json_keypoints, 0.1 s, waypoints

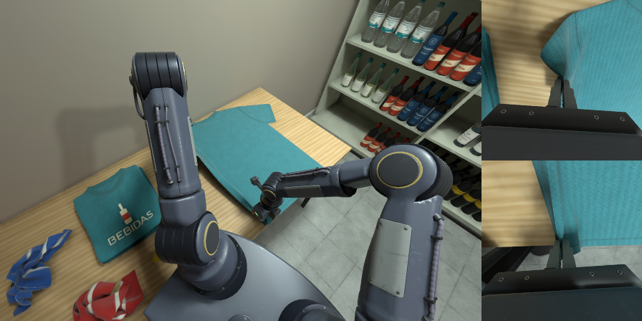R 297 119 855, -9 3 -100, 96 -27 -10, 3. L 365 587 936, 1 6 -100, 96 -27 0, 3. Base. Head 34 54. Camera 33 44 1597, 48 33 -82, 57 -82 0
{"right": {"points": [308.5, 115.6, 974.7, 285.9, 122.0, 856.4, 308.3, 115.7, 854.1]}, "left": {"points": [363.2, 579.7, 1056.2, 376.1, 584.1, 936.4, 353.7, 590.3, 936.5]}, "base": [0.0, 0.0, 0.000], "head": [0.601, 0.951]}

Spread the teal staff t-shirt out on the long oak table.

{"right": {"points": [324.4, 111.6, 982.5, 300.7, 117.9, 864.6, 320.6, 112.3, 862.1]}, "left": {"points": [407.6, 564.5, 1076.0, 420.0, 571.6, 956.4, 400.8, 577.0, 956.4]}, "base": [0.2, -0.1, -0.001], "head": [0.599, 0.951]}
